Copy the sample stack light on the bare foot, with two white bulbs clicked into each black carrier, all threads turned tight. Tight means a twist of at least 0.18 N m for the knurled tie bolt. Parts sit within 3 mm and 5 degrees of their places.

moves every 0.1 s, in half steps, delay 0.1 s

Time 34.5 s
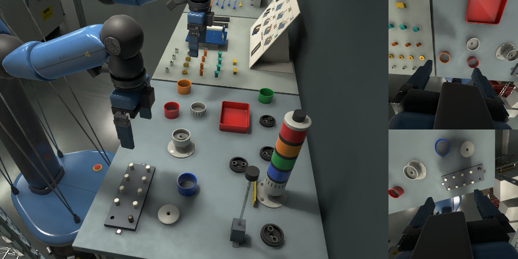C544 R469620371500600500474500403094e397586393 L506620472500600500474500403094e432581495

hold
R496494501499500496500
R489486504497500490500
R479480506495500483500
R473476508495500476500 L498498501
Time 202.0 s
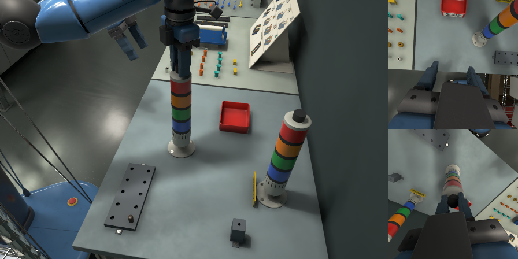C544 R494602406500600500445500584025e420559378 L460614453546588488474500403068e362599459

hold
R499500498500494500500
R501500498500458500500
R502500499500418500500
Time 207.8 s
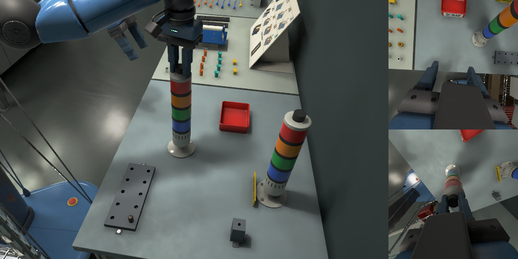C544 R494602406500600500585500448025e420559378 L460614453546588488474500403068e362599459

R498500501500602500500
R498500501500600500500
R498500501500600500500
R498500501500602500500
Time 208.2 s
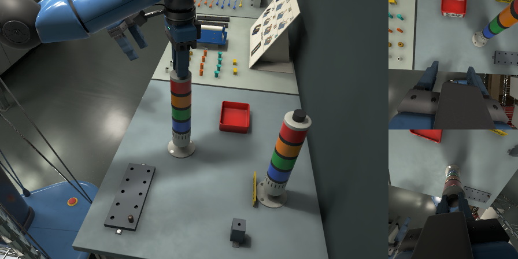C544 R494602406500600500524500403025e421559378 L460614453546588488474500403068e362599459

R498500501500602500500
R498500501500602500500
R498500501500602500500
R498500501500602500500
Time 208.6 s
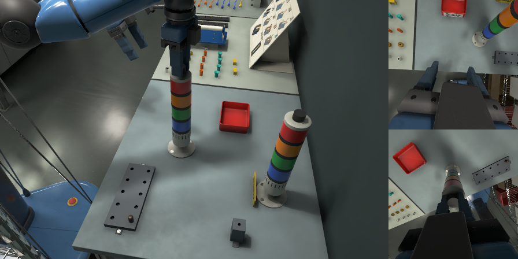C544 R494602406500600500448500414025e421559378 L460614453546588488474500403068e362599459

R498498501500600500500
R498498501500600500500
R498498501500602500500
R498498501500602500500
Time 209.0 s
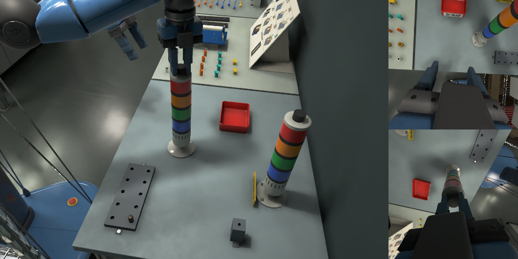C544 R494602406500600500403500476025e420559378 L460614453546588488474500403068e362599459

R498498501500602500500
R498498501500602500500
R498498501500602500500
R498498501500594500500
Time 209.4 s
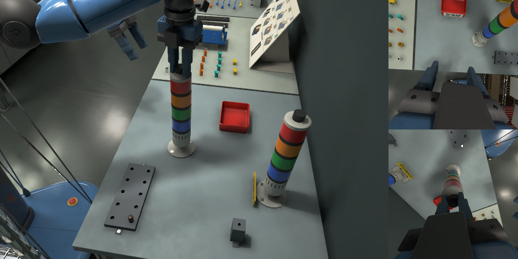C544 R494602406500600500414500552025e420559378 L460614453546588488474500403068e362599459

R498498501500558500500
hold
hold
hold
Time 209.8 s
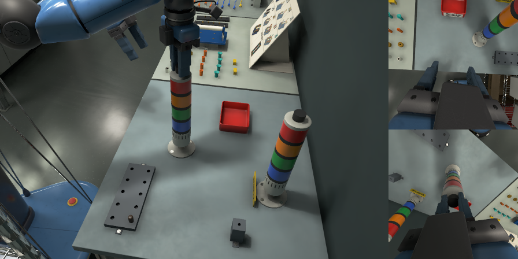C544 R494602406500600500445500584025e420559378 L460614453546588488474500403068e362599459

R498498501500500500512
hold
hold
hold
R499500498500476500500
